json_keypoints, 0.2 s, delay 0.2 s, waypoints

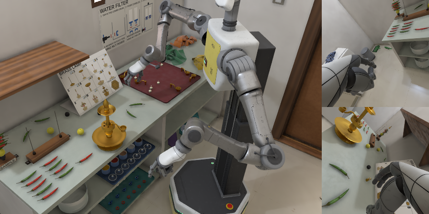R 493 -331 170, 14 -25 -96, 91 42 3, 53, tips 13 16 134, 25 85 135, 7 86 135, -11 44 71. L 426 496 232, -5 2 -100, -98 -18 4, 0, tips 27 -85 102, 31 -119 131, 6 -43 70, -11 -41 64. Base. Camera 601 1301 1189, -14 -79 -60, -99 16 2
{"right": {"points": [476.2, -300.4, 284.5, 460.3, -345.9, 168.8, 526.5, -315.3, 170.6], "thumb": [13.0, 16.3, 133.9], "index": [25.3, 85.5, 135.1], "middle": [6.6, 85.6, 135.1], "ring": [-10.8, 43.6, 71.0]}, "left": {"points": [431.4, 493.0, 352.2, 416.0, 494.1, 232.8, 435.7, 497.6, 232.0], "thumb": [27.2, -85.2, 101.9], "index": [31.4, -118.5, 131.4], "middle": [5.6, -43.3, 70.2], "ring": [-10.6, -40.7, 63.8]}, "base": [0.0, 0.0, 0.000]}

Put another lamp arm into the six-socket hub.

{"right": {"points": [469.5, -414.3, 264.4, 438.2, -453.0, 149.2, 511.0, -445.2, 150.1], "thumb": [12.6, 17.1, 133.9], "index": [25.3, 85.1, 135.1], "middle": [6.6, 84.6, 135.1], "ring": [-10.7, 43.6, 71.1]}, "left": {"points": [431.1, 492.6, 352.0, 415.9, 494.3, 232.5, 435.6, 497.6, 231.7], "thumb": [26.9, -84.7, 102.7], "index": [31.2, -117.9, 131.4], "middle": [5.4, -42.8, 69.2], "ring": [-10.6, -40.6, 64.5]}, "base": [0.1, 0.0, 0.000]}
